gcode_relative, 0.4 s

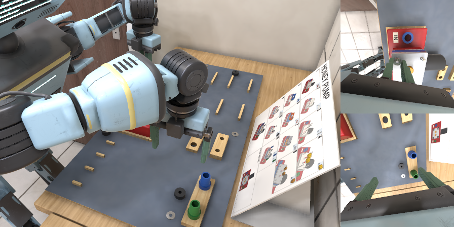R 570 9 155, 0 0 -100, 100 1 0, 110. L 316 345 151, 0 0 -100, 97 -25 0, 21. Base. Camera 717 -426 626, -29 73 -62, 93 38 1

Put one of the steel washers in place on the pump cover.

T2 G91 G1 X0.0 Y-0.1 Z-16.0 A0.0 B0.0 C0.0 S15.6
